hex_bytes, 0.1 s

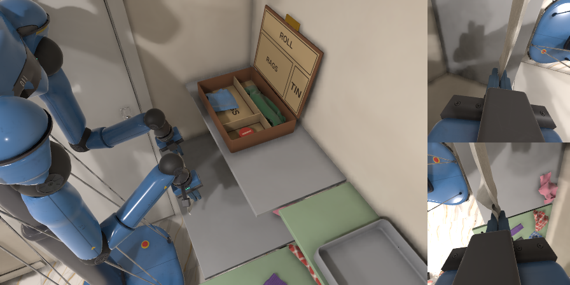R -114 928 551, 24 97 9, 90 -25 35, 6. L -194 931 759, 24 97 9, -90 25 -35, 7. Base. Camera 1196, -4 75 65, 100 5 0

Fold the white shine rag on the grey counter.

8057617DF8667EE81AFFF8098A67E27937FD801EDC800800800
